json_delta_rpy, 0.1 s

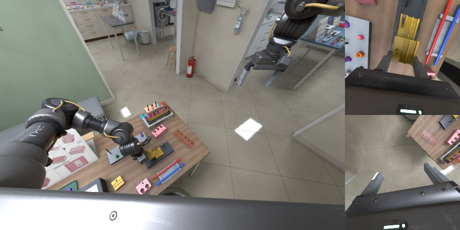R 560 -337 1315, 0 0 -100, 0 100 0, 110. L 361 177 901, 12 -16 -98, -80 -61 0, 53. Base. Camera 126 3 1620, 62 3 -78, 4 -100 0

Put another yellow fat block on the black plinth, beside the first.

{"left": {"position": {"x": -0.4, "y": 0.0, "z": -10.6}, "grip": 0.39}}
